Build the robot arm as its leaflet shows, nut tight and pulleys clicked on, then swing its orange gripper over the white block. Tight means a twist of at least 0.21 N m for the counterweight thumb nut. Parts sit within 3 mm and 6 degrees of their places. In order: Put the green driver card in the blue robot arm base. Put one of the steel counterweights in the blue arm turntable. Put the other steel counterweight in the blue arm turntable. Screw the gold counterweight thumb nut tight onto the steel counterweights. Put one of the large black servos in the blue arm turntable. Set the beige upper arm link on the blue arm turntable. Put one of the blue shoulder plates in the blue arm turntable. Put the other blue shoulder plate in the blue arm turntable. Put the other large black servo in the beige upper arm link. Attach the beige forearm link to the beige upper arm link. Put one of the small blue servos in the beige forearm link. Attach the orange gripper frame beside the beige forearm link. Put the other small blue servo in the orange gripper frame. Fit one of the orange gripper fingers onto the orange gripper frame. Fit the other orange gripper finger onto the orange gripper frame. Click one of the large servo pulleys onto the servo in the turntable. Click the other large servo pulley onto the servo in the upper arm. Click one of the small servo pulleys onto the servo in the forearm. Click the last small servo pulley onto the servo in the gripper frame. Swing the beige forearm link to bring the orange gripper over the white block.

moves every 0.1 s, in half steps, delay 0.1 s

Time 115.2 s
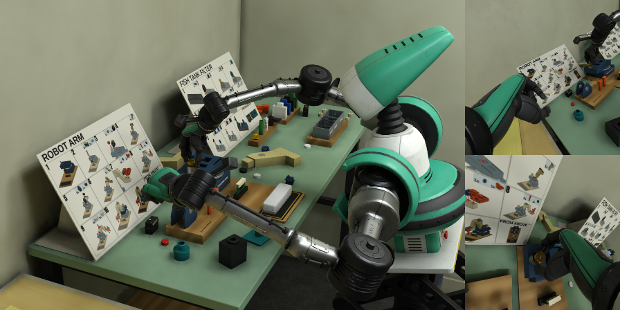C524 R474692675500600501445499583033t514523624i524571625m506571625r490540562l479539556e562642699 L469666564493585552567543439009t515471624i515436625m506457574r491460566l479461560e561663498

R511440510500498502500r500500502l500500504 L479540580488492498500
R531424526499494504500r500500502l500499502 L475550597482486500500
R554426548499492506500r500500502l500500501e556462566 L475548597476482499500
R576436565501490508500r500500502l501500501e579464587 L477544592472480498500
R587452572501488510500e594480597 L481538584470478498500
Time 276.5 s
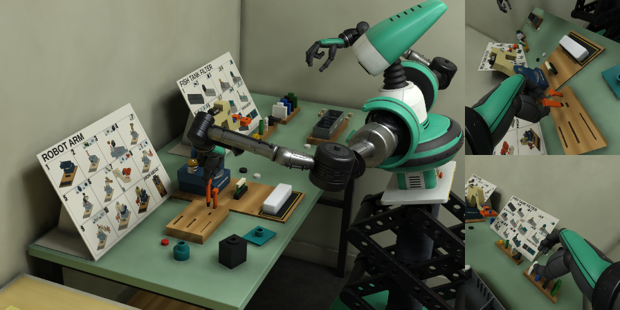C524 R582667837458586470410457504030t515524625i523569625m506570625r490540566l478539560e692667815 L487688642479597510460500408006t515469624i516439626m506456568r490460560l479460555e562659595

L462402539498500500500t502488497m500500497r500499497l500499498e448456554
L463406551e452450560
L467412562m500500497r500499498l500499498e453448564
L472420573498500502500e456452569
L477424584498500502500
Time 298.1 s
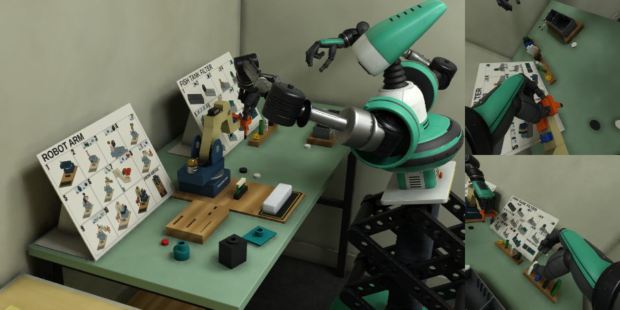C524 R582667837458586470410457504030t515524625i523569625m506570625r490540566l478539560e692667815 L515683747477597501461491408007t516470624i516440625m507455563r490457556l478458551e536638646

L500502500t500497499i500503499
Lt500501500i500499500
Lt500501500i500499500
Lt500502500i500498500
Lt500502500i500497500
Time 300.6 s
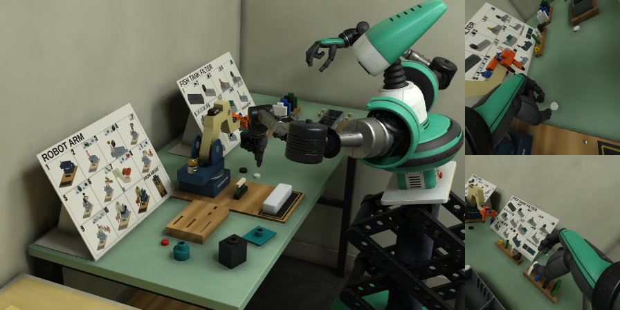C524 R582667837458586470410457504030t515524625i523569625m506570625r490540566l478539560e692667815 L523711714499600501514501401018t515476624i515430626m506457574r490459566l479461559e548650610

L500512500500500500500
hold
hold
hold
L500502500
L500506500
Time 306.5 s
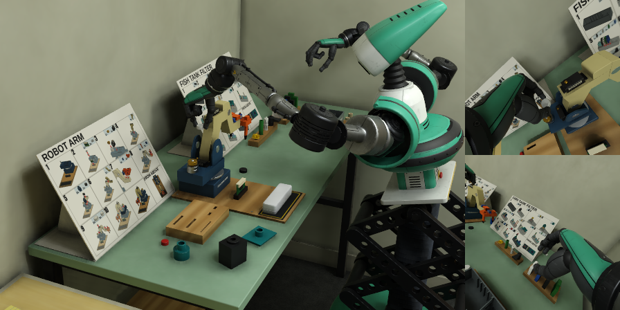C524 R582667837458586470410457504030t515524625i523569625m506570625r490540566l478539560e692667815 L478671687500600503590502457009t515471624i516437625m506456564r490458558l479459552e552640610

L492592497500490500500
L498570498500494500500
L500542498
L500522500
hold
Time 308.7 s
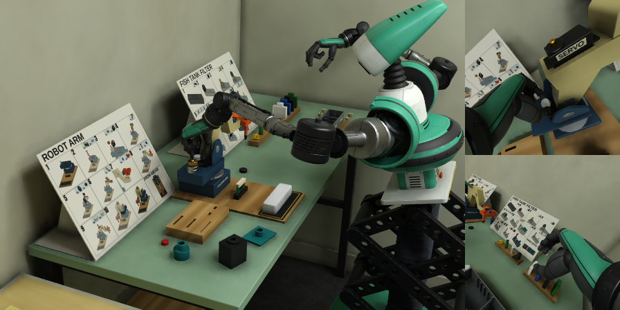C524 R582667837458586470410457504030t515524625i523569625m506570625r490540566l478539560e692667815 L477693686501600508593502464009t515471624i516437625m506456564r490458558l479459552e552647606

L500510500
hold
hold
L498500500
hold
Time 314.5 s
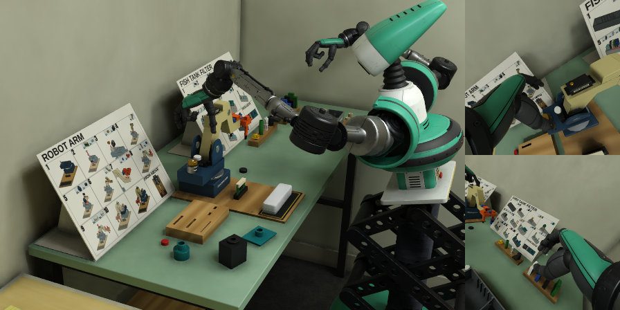C524 R582667837458586470410457504030t515524625i523569625m506570625r490540566l478539560e692667815 L478667687501600508593502462082t515500625i524403626m507402625r490460566l479461559e552641609

L550410547500508500500t500490500i500511500m500512500
L565432559498510500500t500487500i500513500m500512500
L577460571498512500500t500486500i500512500m500512500e500464526
L584482578498514502500i500512500m500512500e501470522
L586506580500516500500t500492500i500512500m500512500e499476522
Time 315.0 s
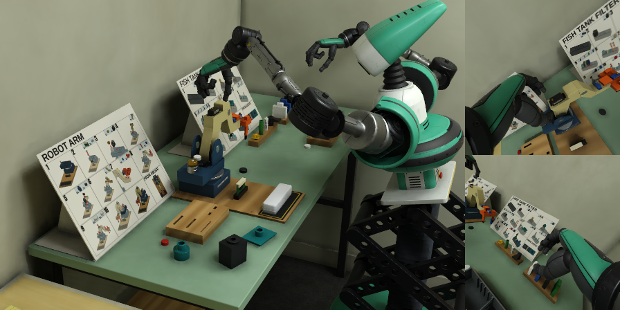C524 R582667837458586470410457504030t515524625i523569625m506570625r490540566l478539560e692667815 L493650701501600507589503455045t515481625i524422625m507420625r490460566l479461559e551632615

L586522578498518500500t500500499i500501500m500501500
L583532576498518500500t501494498i500503499m500503499r500500498l500499498
L581538575500520502500t500498500i500502500m500504500r500500501l500499500
L579546573500522500500t500498500i500504500m500503500r499500500e490488531
L579550573500524500500t500497500i500504500m500503500r500499498l500500499e489486537
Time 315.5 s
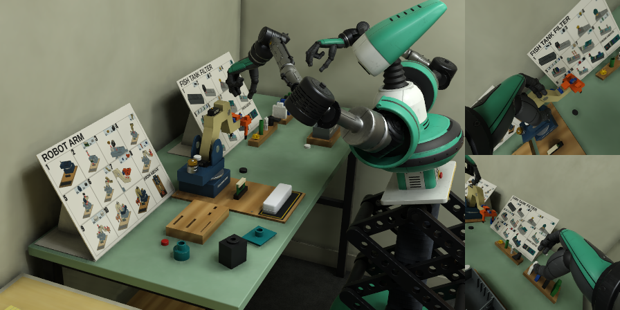C524 R582667837458586470410457504030t515524625i523569625m506570625r490540566l478539560e692667815 L513657721500600506581503441030t515475624i524430625m507429625r490460565l479460559e550628621

L579552571498522500500t500501500i500501500m500501500r500500501l500501501e488486543
L577556571498522502500t500497500i500502500m500503500r501500500l500501500e483492548
L575560569500522502500t500501500i500499500m500501500r500500502l500500501e485492554
L573562568500522502500e484492558
L574564566500520500500i500499500e485494565
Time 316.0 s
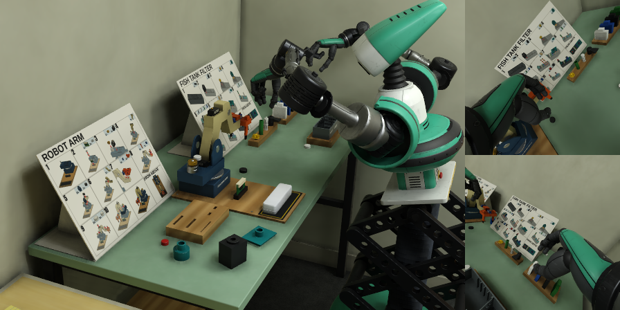C524 R582667837458586470410457504030t515524625i523569625m506570625r490540566l478539560e692667815 L532671740500600504568503427027t515473624i524432625m507432625r491460566l479461559e546624633

L574566566500520500500e486496573
L572568564500518500500e490498577
L570568564500516500500t500501501e493500584
L568572564500512500500
L568572564500510502500
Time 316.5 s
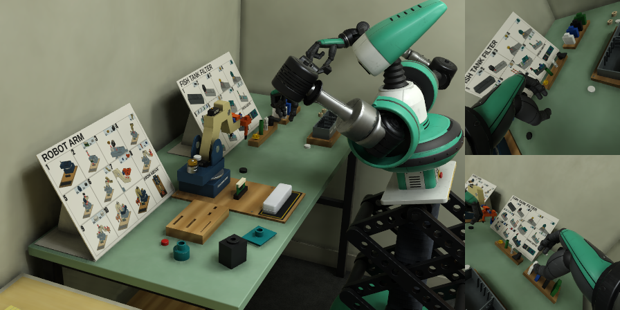C524 R582667837458586470410457504030t515524625i523569625m506570625r490540566l478539560e692667815 L549688757500600502556502417029t515475624i524431625m507432625r490459566l479461559e543623651

L568574562500510502500
L566574561500508500500e509518596
L561574557502506500500
L554570550502506500500
L540562536
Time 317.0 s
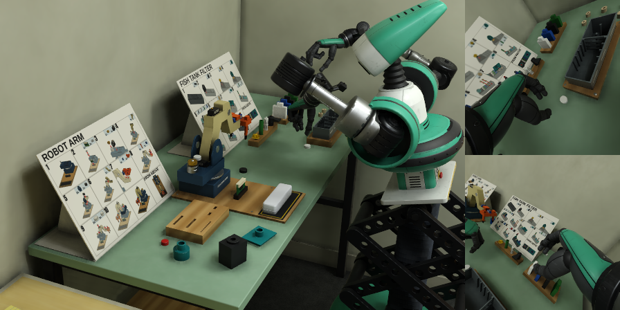C524 R582667837458586470410457504030t515524625i523569625m506570625r490540566l478539560e692667815 L565707772499600501550502413029t515475625i524431625m507432625r490459566l479461559e544627676

L523550521
L509530509
hold
hold
hold
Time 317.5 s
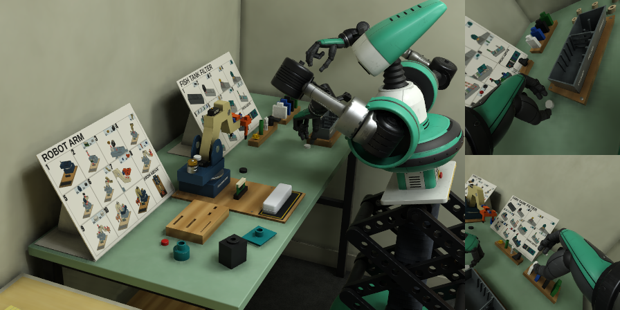C524 R582667837458586470410457504030t515524625i523569625m506570625r490540566l478539560e692667815 L570715777499600502549502413029t515475625i524431625m507432625r490459566l479461559e545633685

L500502500
L500506500500502502500e503498505
L500510500e503498505
L498512500
L498514498
L500512498
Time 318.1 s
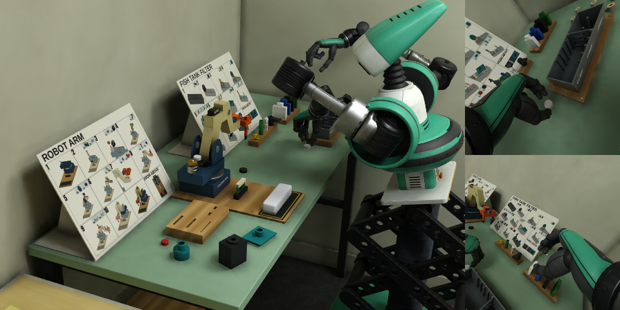C524 R582667837458586470410457504030t515524625i523569625m506570625r490540566l478539560e692667815 L569717777498600502548503412029t515475625i524431625m507432625r490459566l479461559e545633686

L502510498
L500510500
L500512500
L500512500
L500512500
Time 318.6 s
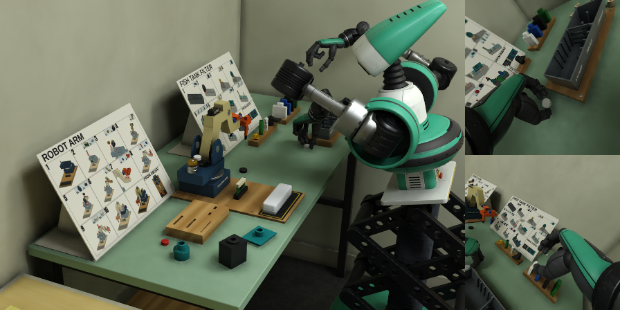C524 R582667837458586470410457504030t515524625i523569625m506570625r490540566l478539560e692667815 L569720777498600502548503412029t515475625i524431625m507432625r490459566l479461559e545635687

L500510500
L500500500
Lt500499500
hold
hold
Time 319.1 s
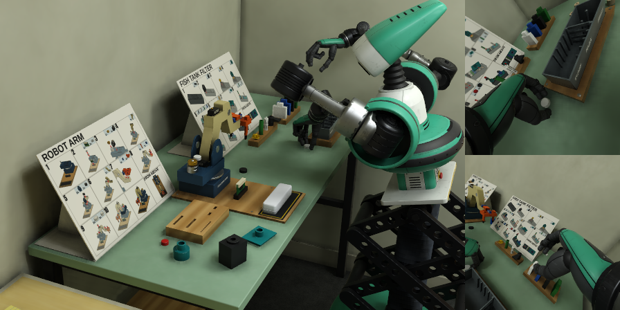C524 R582667837458586470410457504030t515524625i523569625m506570625r490540566l478539560e692667815 L569721777498600502548502412029t515475625i524432625m507432625r490459566l479461559e545636687

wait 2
Lt500497499i500502500m500502500
Lt500494500i500505500m500505500
hold
Lt500496500i500505500m500505500
Lt500495500i500505500m500505500
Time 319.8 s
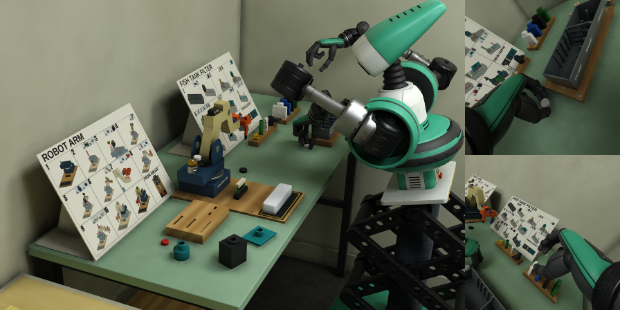C524 R582667837458586470410457504030t515524625i523569625m506570625r490540566l478539560e692667815 L569721777498600502548502412020t515471625i524436625m507436625r490459566l479461559e545636687

Lt500499500i500505500m500505500
Lt500498500i500501500m500501500
Lt501493498i499501499m500502499r500500499
Lt501488497i499503499m499503498r500500497l500500497
Lt501486496i499505498m499505497l501500497
Lt501488496r500500497
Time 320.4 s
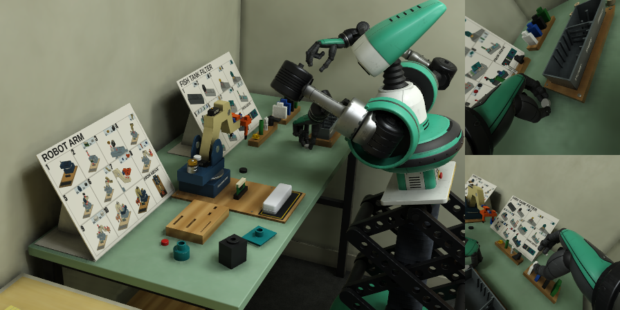C524 R582667837458586470410457504030t515524625i523569625m506570625r490540566l478539560e692667815 L569721777498600502548502412017t515470625i524438625m507438626r490459565l478461559e545636687

Lt501488497i499507498m500507498r500500497l501499498
Ll501500498
Lr500500497l500500498
Lr500500497l500500498
hold
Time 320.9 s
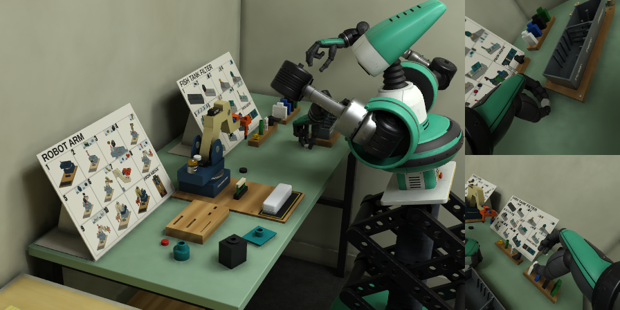C524 R582667837458586470410457504030t515524625i523569625m506570625r490540566l478539560e692667815 L569721777498600502548502412016t515469625i524439625m506438626r490460561l479460555e545636687

L499490496t500488496i499506498r500499497l500499498
L493466493
L480440483
L460426466r499499499l500499499e492460436
L442424450
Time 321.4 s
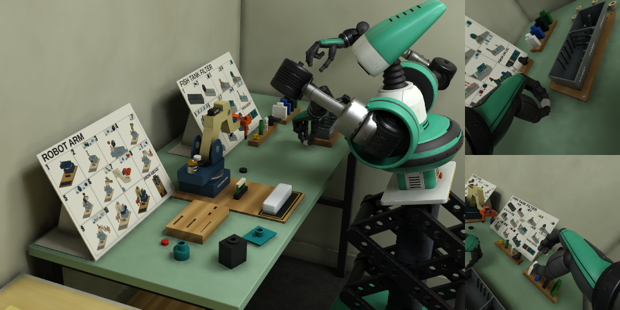C524 R582667837458585470410457504030t515524625i523569625m506570625r490540566l478539560e692667815 L568715775498600502548503412016t515469624i524439625m506438626r491459557l479459552e544633683

L433424443
L431426440r500499499l500500499
L429426440e496482398
L429428440e501488403
L430430438e503496406
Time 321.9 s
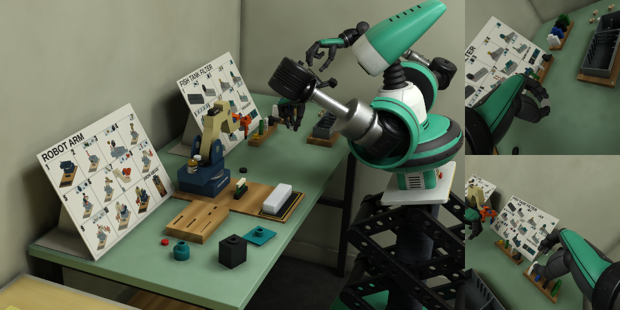C524 R582667837458585470410457504030t515524625i523569625m506570625r490540566l478539560e692667815 L552696761498600502548503412016t515469624i524439625m506438626r490458556l478458551e542626659

L428430438e504506412
L426430437e507508418
L426434437500500502500
L426434437
L426436435
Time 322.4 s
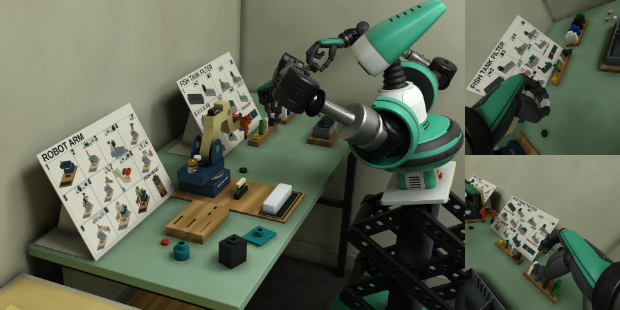C524 R582667837458585470410457504030t515524625i523569625m506570625r490540566l478539560e692667815 L535679745498600503548503412015t515469624i524439625m506438626r490457556l478458551e543627637

L426436435
L426438435e514510457
L424440435
L422440435
L422442433
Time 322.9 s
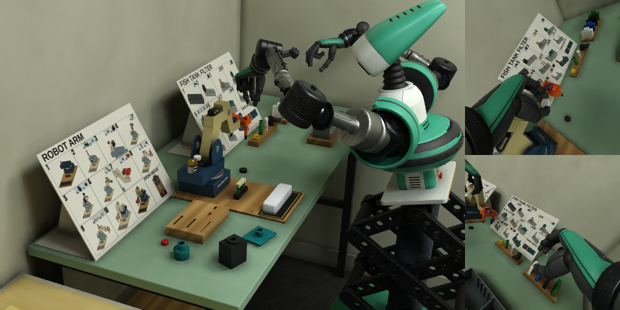C524 R582667837458586470410457504030t515524625i523569625m506570625r490540566l478539560e692667815 L516663728498600503548503412015t515469624i524439625m506438626r490457556l478458551e546631624

L420448433500498502500
L419454430e506504487
L419466430e503504490
L422486433e501508490
L437510445
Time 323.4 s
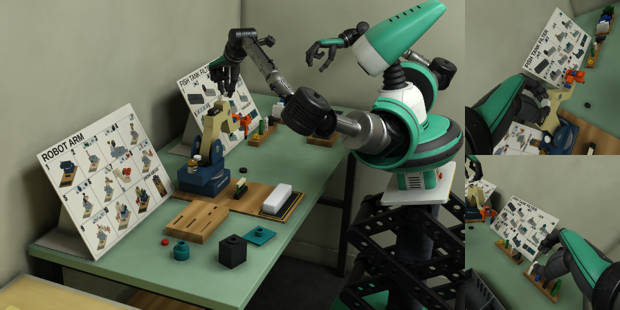C524 R582667837458586470410457504030t515524625i523569625m506570625r490540566l478539560e692667815 L497651710497600503548504412015t515469624i524439625m506438626r490457556l478458551e547634620

L462530467
L485534488
L498524500
L500510500
hold
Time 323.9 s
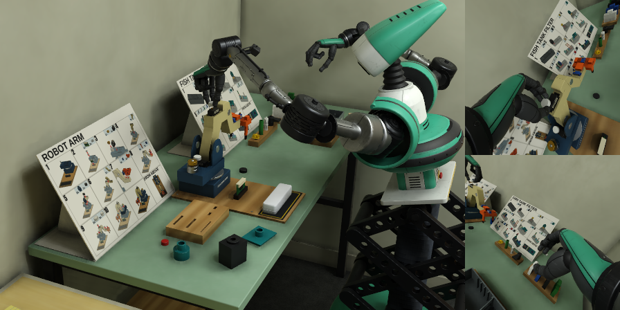C524 R582667837458586470410457504030t515524625i523569625m506570625r490540566l478539560e692667815 L488656703497600502548504412015t515469624i524439625m506438626r490457556l478458551e547637617

hold
Lt501488497m500507497
hold
L502500500
L502502502498500502500
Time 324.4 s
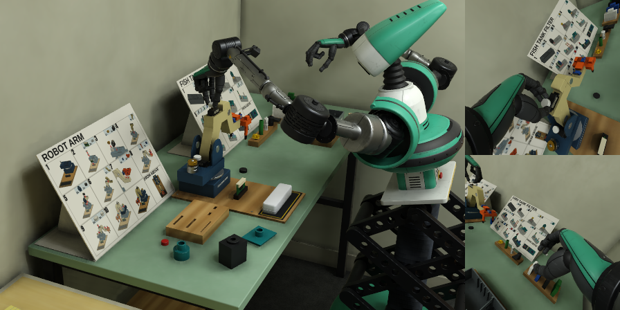C524 R582667837458586470410457504030t515524625i523569625m506570625r490540566l478539560e692667815 L488657703497600502548504412016t515469624i524439625m506438626r490457556l478458551e547638617

L499504504
L499506504498500502500
L500508502
L500508500
L500506498
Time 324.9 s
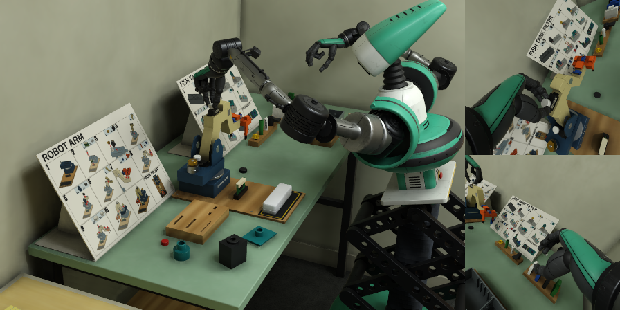C524 R582667837458586470410457504030t515524625i523569625m506570625r490540566l478539560e692667815 L488658703496600501548503412016t515469624i524439625m506439625r490457556l478458551e547638617

L500506498
L500508500
hold
hold
hold
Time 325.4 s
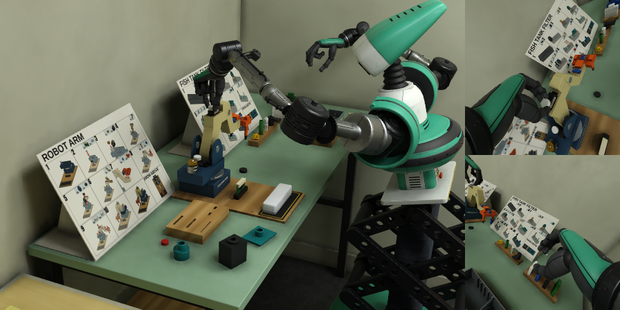C524 R582667837458586470410457504030t515524625i523569625m506570625r490540566l478539560e692667815 L488659703496600501548503412016t515469624i524439625m506439625r490457556l478458551e547638617

Lt501493498i499503499m500504498
Lt500499500i500501500m500501500
Lt500501500i500499500m500499500
Lt500501500i500498500m500498500
Lt500502500i500498500m500498500
Lt500502500i500497500m500497500
Lt500504500i500495500m500495500r500502502l500501501
Lt500502500m500496500r500502506l501502505
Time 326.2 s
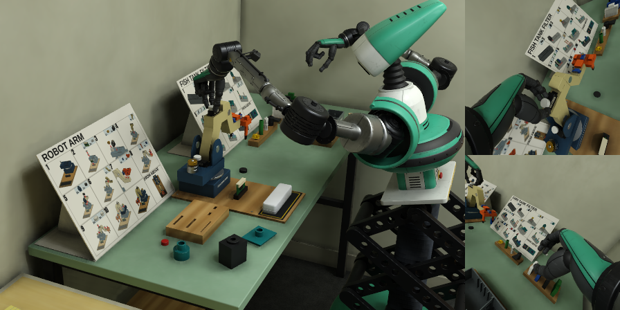C524 R582667837458586470410457504030t515524625i523569625m506570625r490540566l478539560e692667815 L488660703496600501548503412022t514473625i524436625m506435625r490457556l478459551e547638617

Lr500500505l500501504
Lr500501503l500501503
R483508504t500505500i500495500m500495500 L500486498r500500502l500500502
R449528515503500496500 L500462498502502500500r500500502
R418544523505500493500 L504440482504502501500r500500502l501500502
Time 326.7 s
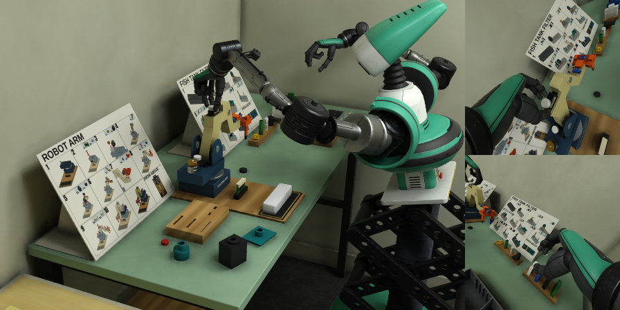C524 R580668837458586470410457504026t515526625i523567625m506567625r490540566l478539560e692667815 L488658703496600501548503412027t514474625i524432625m507432625r490459562l478460556e547638617

R403552529507502491500t500505498m500498499r500500499l501500499 L510434455508502497500r500500502e519494476
R403552527510502487500t500501500m500499500r500501500l501500500 L517450422515502494500r500500502l500500502e531514448
R406552526512504484500 L520480396523504493500r500500502l500500502e543542423
R404548523517504482500 L521510386529506492500
R402552525517504480500 L521528388534508488500r500501501
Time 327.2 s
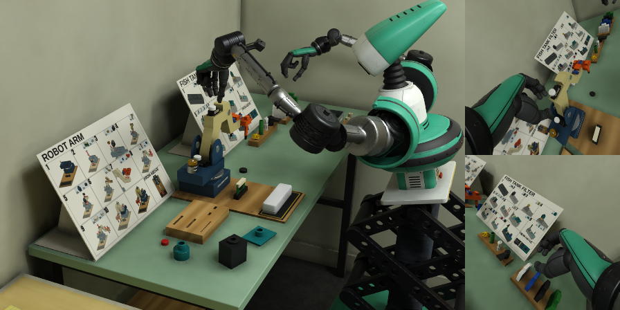C524 R557681844468592476406467502020t515530624i523565625m506564625r490541566l479539560e673662825 L492648687499599514546513412027t514474625i524432625m507432626r490459565l478461559e552640609

R401552527519504478500 L520538394536508489500
R401556527519504476500 L520544398538508489500
R403554527519504476500 L520550396534508488500
R404554525519504478500e379488496 L520554394530506490500
R405556528517504480500 L520556398523504491500
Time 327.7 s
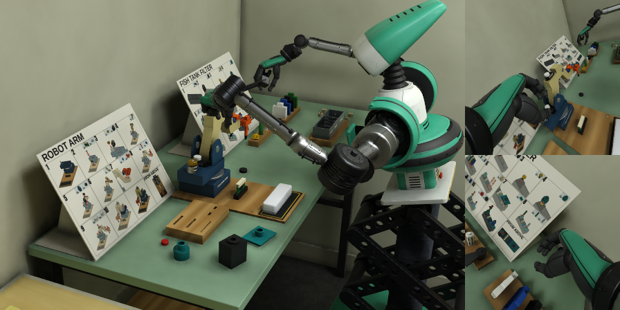C524 R533695851486599491401486501020t515529625i523564625m506564625r490541566l479539560e646661830 L497658662508590543542536417027t514474625i524432625m507432625r490460566l478461559e568659591

R405556528514504484500 L519554408517504494500
R410558526512504487500 L515540431
R416558525509502491500 L509522465502502498500
R433556521507502495500
R456552514 L500500500500500498500
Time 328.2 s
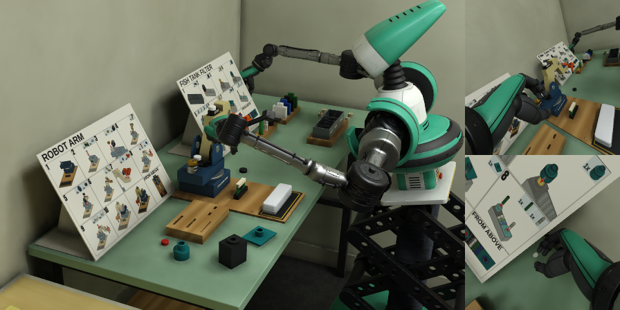C524 R511709857498600500400498502020t515529625i523564625m506564625r490541566l479539560e614662822 L502667645511585552542543420027t514474625i524432625m507432625r490460566l478461559e579667586

R477538509504502499500
R491520505
hold
hold
hold
hold
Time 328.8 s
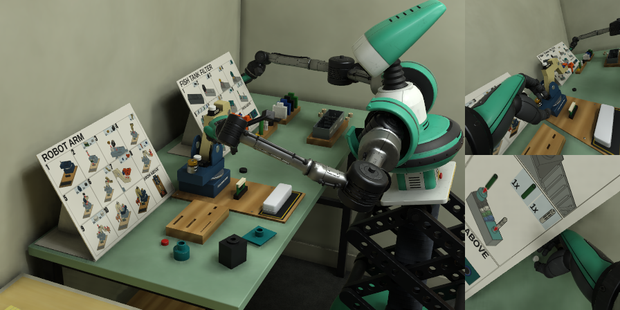C524 R507716858499600501400499503020t515529625i523564625m506564625r490541566l479539560e602666814 L501667645512585552542543420027t514474625i524432625m507432626r490460566l478461559e579667586

R500504502500500502500
R500510502
R499512504
R498512502
R498512500
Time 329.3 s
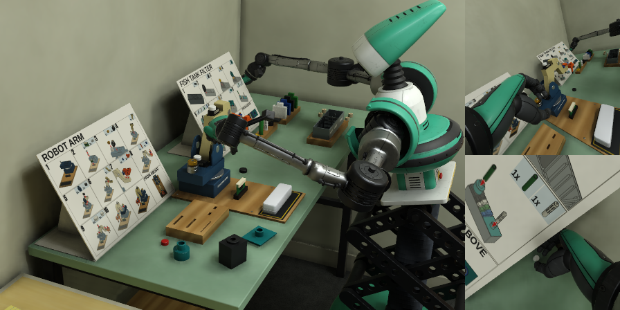C524 R507717859498600501400498503020t515529625i523564625m506564625r490541566l479539560e601667814 L501667646512585552542543420027t514474625i524432625m507432626r490460566l478461559e579667586

R500512500
R502510500 L502500500
R502510500
R500512500
R500512500
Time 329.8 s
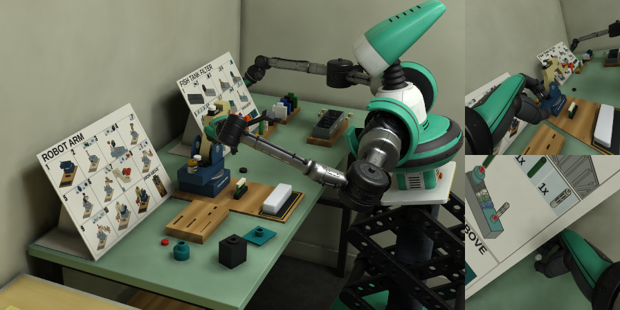C524 R507720859499600501400498503020t515529625i523564625m506564625r490541566l479539560e600668813 L502667646512585552542543420027t514474625i524432625m507432626r490460566l478461559e579667586

R500512498
R500500500
hold
Rt500499500
hold
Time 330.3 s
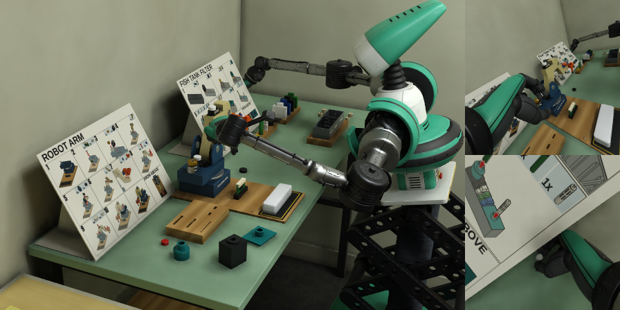C524 R507721859499600501400499503020t515529625i523564625m506564625r490541566l479539560e600669812 L502668646512585552542543420027t514474625i524432625m507432626r490460566l478461559e579667586

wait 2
Rt500503500i500498500m500497500
Rt500505500i500496500m500495500
Rt500505500i500495500m500495500
Rt500505500i500495500m500495500
Rt500505500i500495500m500495500
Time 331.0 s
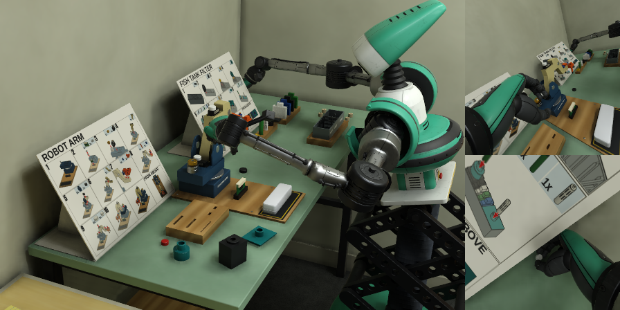C524 R507721859499600501400499503011t515533625i523560625m506559625r490541566l479539560e600668812 L502667646512585552542543420027t514474625i524432625m507432625r490460566l478461559e579667586

Rt500503500i500495500m500495500
Rt500503499i500499499m500499499
Rt500508497i499498498m500498498r500500498l500500499
Rt501513496i499496498m499496497r500500497l500500497
Rt501513496l501500497
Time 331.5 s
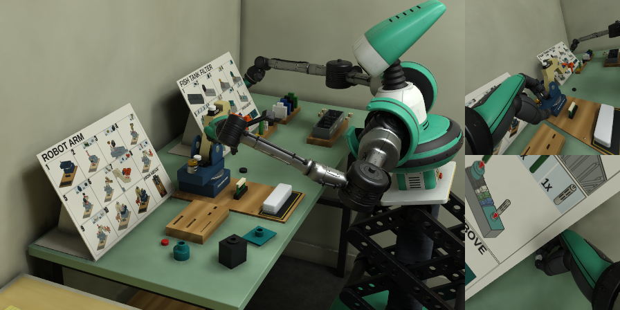C524 R507721859499600501400499503008t515535624i523559625m507557625r490541565l479539559e600668812 L502667646512585552542543420027t514474625i524432625m507432626r490460566l478461559e579667586

Ri499494499m500495498r500500497
Rt501510497i499494498r500500497l501501497
Rm500494498
Rr500500497l500500498
Rr500500497l500500498
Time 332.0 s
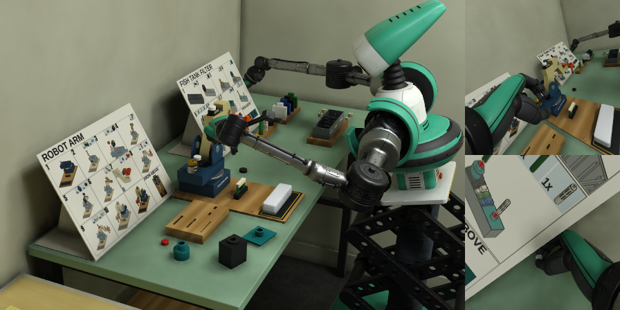C524 R507721859498600501400498503007t515536624i524558625m506557625r490540561l479540555e600669812 L502667646512585552542543420027t514474625i524432625m507432626r490460566l478461559e579667586

hold
R506488501r500501497l500501498
R518468504
R539448511502500500500
R565440511502502500500r500501499l500501499
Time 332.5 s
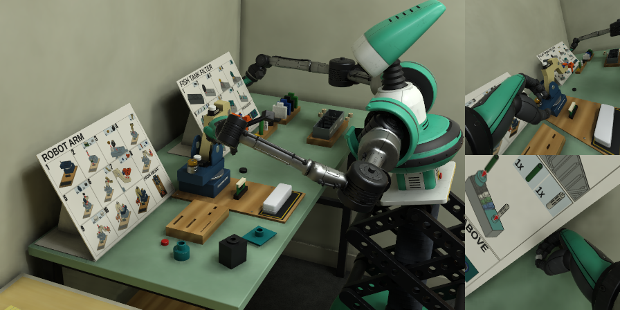C524 R508717859499600502400498503006t515536624i524558625m506556625r490541557l479541552e603667815 L501668646512585552542543420027t514474625i524432625m507432626r490460566l478461559e579667586

R583434501504506501500
R584428479506510499500
R571422453506512497500r499501499
R552422430509514495500e576462516
R534426414509516495500e552464507
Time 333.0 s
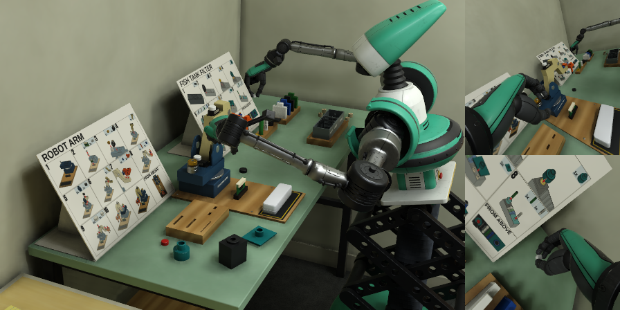C524 R527700855499600507401498510006t516536624i524558625m506556625r490542556l478541551e630660828 L502667646512585552542543420027t514474625i524432625m507432625r490460566l478461559e579667586

R519434402509516495500e524468501
R508440396509516495500
R498444393509516495500
R491448390509514495500
R485452387506510497500
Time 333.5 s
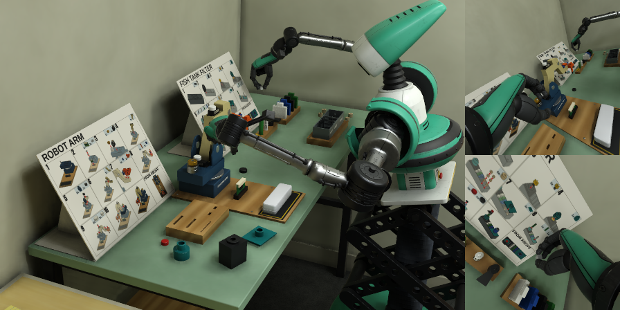C524 R530685831503599515403499524006t516536624i524558625m506556625r490543556l478542551e636653828 L502667646512585552542543420027t514474625i524432625m507432626r490460566l478461559e579667586

R481456386504506499500e452466485
R479460388e449460477
R477464388
R475470388496496499500
R471470389494492503500
